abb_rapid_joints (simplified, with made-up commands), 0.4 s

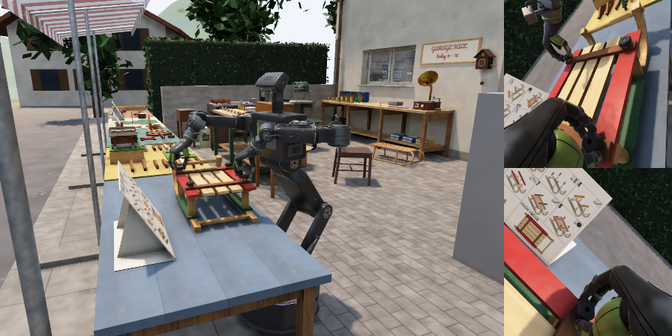R joints 96 23 -91 89 60 -80 73, 582 -54 179, 1 0 -100, 100 -7 1, 23, tips 15 27 124, 23 66 125, 5 65 125, -10 42 57, -22 41 51. L joints 112 74 -106 114 112 -58 -24, 418 251 182, 0 -1 -100, -50 86 -1, 23, tips 15 -27 124, 24 -65 125, 5 -66 125, -10 -42 56, -22 -41 51. Torso joints 412. Base. Camera 1257 1432 592, -58 -78 -25, -80 60 0
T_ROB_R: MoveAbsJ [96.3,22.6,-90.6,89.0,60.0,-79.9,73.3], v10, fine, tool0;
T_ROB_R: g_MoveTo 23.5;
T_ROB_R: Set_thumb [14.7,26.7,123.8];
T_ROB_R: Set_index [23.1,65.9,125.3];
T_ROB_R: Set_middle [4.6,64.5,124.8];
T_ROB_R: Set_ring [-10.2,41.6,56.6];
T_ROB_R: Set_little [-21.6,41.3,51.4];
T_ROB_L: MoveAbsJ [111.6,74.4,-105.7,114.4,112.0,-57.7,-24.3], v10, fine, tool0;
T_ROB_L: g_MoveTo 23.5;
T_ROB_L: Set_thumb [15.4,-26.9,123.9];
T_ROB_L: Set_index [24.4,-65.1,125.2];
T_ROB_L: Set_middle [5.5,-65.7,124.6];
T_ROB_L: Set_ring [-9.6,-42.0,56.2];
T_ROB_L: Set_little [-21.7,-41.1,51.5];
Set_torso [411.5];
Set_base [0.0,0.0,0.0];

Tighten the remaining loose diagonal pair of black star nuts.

T_ROB_R: MoveAbsJ [97.5,6.8,-93.5,70.6,63.2,-104.5,110.2], v200, fine, tool0;
T_ROB_R: g_MoveTo 8.8;
T_ROB_R: Set_thumb [19.8,61.5,108.9];
T_ROB_R: Set_index [21.0,46.4,119.1];
T_ROB_R: Set_middle [5.0,48.2,117.6];
T_ROB_R: Set_ring [-10.2,43.6,55.6];
T_ROB_R: Set_little [-21.2,41.5,51.2];
T_ROB_L: MoveAbsJ [106.2,65.0,-102.3,99.0,130.8,-74.2,-65.8], v200, fine, tool0;
T_ROB_L: g_MoveTo 8.9;
T_ROB_L: Set_thumb [19.4,-62.2,109.1];
T_ROB_L: Set_index [21.1,-47.0,118.6];
T_ROB_L: Set_middle [5.3,-50.3,117.9];
T_ROB_L: Set_ring [-9.7,-42.2,55.9];
T_ROB_L: Set_little [-21.1,-40.3,52.3];
Set_base [0.1,-0.2,0.0];
